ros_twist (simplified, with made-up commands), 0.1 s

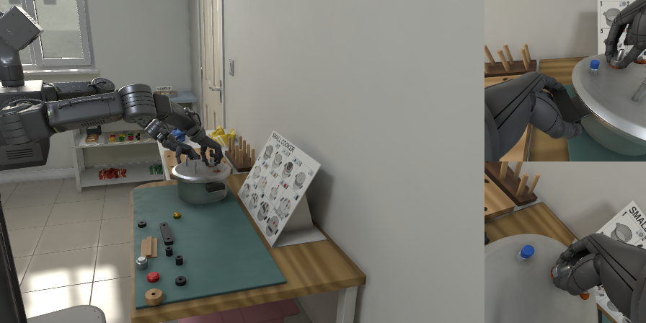R 662 -71 132, -1 0 -100, 100 -7 -1, 16, tips 12 24 104, 21 52 106, 4 53 105, -9 34 49, -18 33 44. L 611 54 90, 0 -64 -77, -100 -1 1, 60, tips 13 -10 104, 18 -83 105, 3 -84 105, -11 -78 102, -23 -79 90. Base. Camera 184 -1386 624, 40 86 -33, 91 -42 0

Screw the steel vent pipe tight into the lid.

right_twist: {linear: {x: 0.000, y: 0.000, z: 0.000}, angular: {x: 0.02, y: 0.01, z: -1.45}}
right_gripper: {position: 0.001}
right_thumb: {thumb_x: -0.006, thumb_y: -0.057, thumb_z: 0.033}
right_index: {index_x: 0.006, index_y: 0.027, index_z: 0.017}
right_middle: {middle_x: 0.000, middle_y: 0.031, middle_z: 0.014}
right_ring: {ring_x: 0.000, ring_y: 0.000, ring_z: 0.000}
right_little: {little_x: 0.000, little_y: 0.000, little_z: 0.000}
left_twist: {linear: {x: 0.000, y: 0.000, z: 0.000}, angular: {x: 0.00, y: 0.00, z: 0.00}}
left_gripper: {position: 0.046}
left_thumb: {thumb_x: 0.000, thumb_y: 0.000, thumb_z: 0.000}
left_index: {index_x: 0.000, index_y: 0.000, index_z: 0.000}
left_middle: {middle_x: 0.000, middle_y: 0.000, middle_z: 0.000}
left_ring: {ring_x: 0.000, ring_y: -0.017, ring_z: 0.001}
left_little: {little_x: 0.000, little_y: 0.000, little_z: 0.000}
cmd_vel: {linear: {x: 0.000, y: 0.000}, angular: {z: 0.00}}
